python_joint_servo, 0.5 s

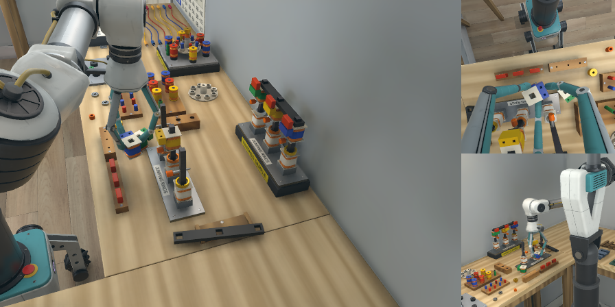R joints 45 49 -71 125 61 -92 26, 411 -162 96, -7 3 -100, 71 71 -3, 36, tips 0 -25 199, 20 12 199, -22 13 199. Torso joints 497. Base. Camera 285 -829 630, 39 65 -65, 89 -45 8
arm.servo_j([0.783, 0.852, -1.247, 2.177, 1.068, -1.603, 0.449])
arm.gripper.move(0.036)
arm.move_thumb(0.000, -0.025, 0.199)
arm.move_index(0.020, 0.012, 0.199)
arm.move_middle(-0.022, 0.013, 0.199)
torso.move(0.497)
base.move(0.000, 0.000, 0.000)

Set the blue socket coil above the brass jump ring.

arm.servo_j([0.933, 0.895, -1.219, 2.261, 1.231, -1.715, 0.090])
arm.gripper.move(0.021)
arm.move_thumb(0.000, -0.020, 0.198)
arm.move_index(0.015, 0.009, 0.198)
arm.move_middle(-0.015, 0.007, 0.197)
